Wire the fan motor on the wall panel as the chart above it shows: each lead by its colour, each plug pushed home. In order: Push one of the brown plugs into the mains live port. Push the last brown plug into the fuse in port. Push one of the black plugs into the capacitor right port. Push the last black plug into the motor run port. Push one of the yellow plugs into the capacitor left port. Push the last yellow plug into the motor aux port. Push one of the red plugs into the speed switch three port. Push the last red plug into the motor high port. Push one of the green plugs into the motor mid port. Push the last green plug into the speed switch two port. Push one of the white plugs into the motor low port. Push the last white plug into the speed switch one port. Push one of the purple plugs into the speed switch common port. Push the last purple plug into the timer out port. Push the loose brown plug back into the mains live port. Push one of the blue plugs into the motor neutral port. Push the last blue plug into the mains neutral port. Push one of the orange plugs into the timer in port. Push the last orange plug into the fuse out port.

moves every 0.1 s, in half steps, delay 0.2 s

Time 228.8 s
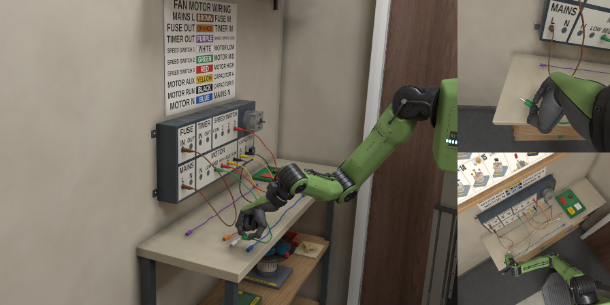C513 R515638565482592466429511570001t518536606i518558608m506545564r490543556e593611613

hold
hold
hold
hold
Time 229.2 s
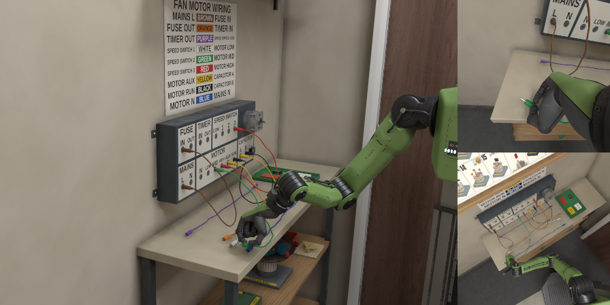C513 R515642565481592467429511570001t518536606i518558608m506545564r490543556e593617613

R503506483500498500500
R503510467495492504500
R501512452492484509500
R487512448495476513500
R467508457499472518500
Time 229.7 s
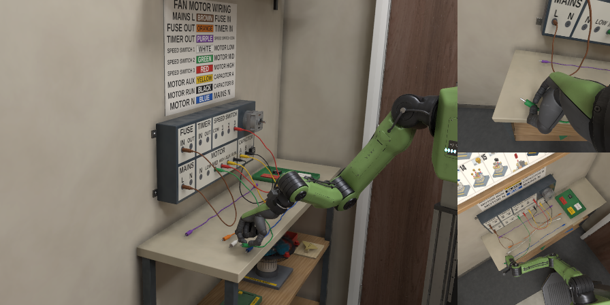C513 R515642563481592465428511568001t518536606i518558608m506545564r490543556e593617613

R453500493500482523500i501496497
R453496528500496523500t500505498i501495497
R472514527499500513500i501494496m500500499
R491532507i501495497
